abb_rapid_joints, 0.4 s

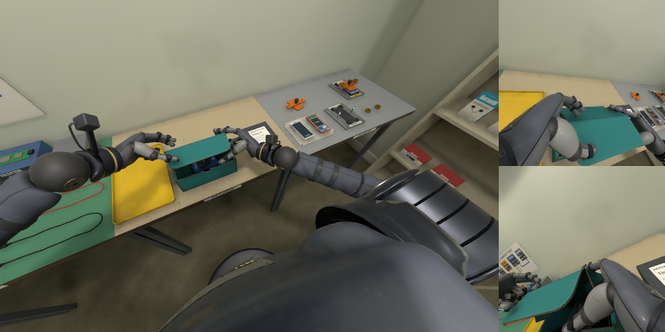R joints 0 48 -25 125 15 -15 100, 485 -116 143, 31 91 -27, 95 -27 15, 96, tips 15 -12 123, 24 107 124, 7 106 126, -10 41 66, -21 39 60. L joints 65 51 -71 122 59 -43 94, 489 20 197, -13 -80 -58, -99 5 16, 63, tips 15 -8 125, 24 -86 126, 6 -86 126, -10 -40 66, -21 -39 60. Torso joints 670. Base. Camera 114 -34 569, 49 -26 -83, -47 -88 0
T_ROB_R: MoveAbsJ [-0.3,48.1,-25.3,125.0,15.5,-15.5,100.3], vmax, fine, tool0;
T_ROB_R: g_MoveTo 96.0;
T_ROB_R: Set_thumb [15.2,-12.1,123.1];
T_ROB_R: Set_index [24.3,106.6,124.0];
T_ROB_R: Set_middle [6.7,106.3,125.5];
T_ROB_R: Set_ring [-10.0,40.6,65.6];
T_ROB_R: Set_little [-21.1,38.7,60.0];
T_ROB_L: MoveAbsJ [64.8,50.8,-71.1,122.0,59.2,-43.4,94.4], vmax, fine, tool0;
T_ROB_L: g_MoveTo 63.0;
T_ROB_L: Set_thumb [15.1,-8.2,124.6];
T_ROB_L: Set_index [23.5,-86.0,125.8];
T_ROB_L: Set_middle [5.9,-86.3,125.7];
T_ROB_L: Set_ring [-9.9,-40.3,66.1];
T_ROB_L: Set_little [-20.9,-38.9,59.7];
Set_torso [669.9];
Set_base [0.0,0.0,0.0];

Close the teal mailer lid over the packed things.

T_ROB_R: MoveAbsJ [-0.4,48.1,-25.3,125.0,15.4,-15.6,100.3], vmax, fine, tool0;
T_ROB_R: Set_thumb [15.3,-12.2,123.4];
T_ROB_R: Set_index [23.3,105.7,124.0];
T_ROB_R: Set_middle [5.5,105.1,125.2];
T_ROB_R: Set_ring [-10.0,39.6,66.6];
T_ROB_R: Set_little [-21.4,38.9,60.7];
T_ROB_L: MoveAbsJ [64.1,50.6,-71.2,122.8,58.0,-43.7,95.5], vmax, fine, tool0;
T_ROB_L: g_MoveTo 63.2;
T_ROB_L: Set_thumb [15.2,-7.4,124.6];
T_ROB_L: Set_index [23.5,-86.4,125.8];
T_ROB_L: Set_middle [5.9,-85.8,125.7];
T_ROB_L: Set_ring [-10.1,-40.0,66.2];
T_ROB_L: Set_little [-21.3,-38.8,60.1];
